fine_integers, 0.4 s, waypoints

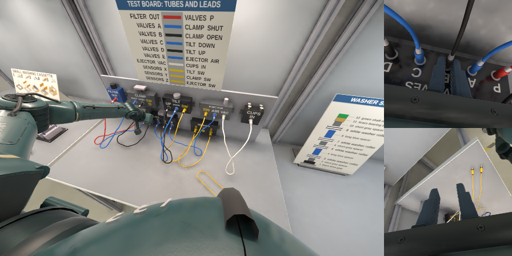R 257 -437 282, 20 34 -92, -88 47 -1, 28. L 598 412 69, 58 0 -82, -1 100 0, 10. Base. Head 15 45. Camera 103 21 590, 69 18 -70, 26 -97 0
25712,-43682,28213,-14252,23813,2779,2834,59767,41213,6947,-103,25253,0,1013,0,0,0,2622,7850

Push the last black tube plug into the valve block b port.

26064,-43658,28124,-14262,23847,2808,2835,59830,41257,7041,-91,25170,28,2813,68,4,-19,2617,7850
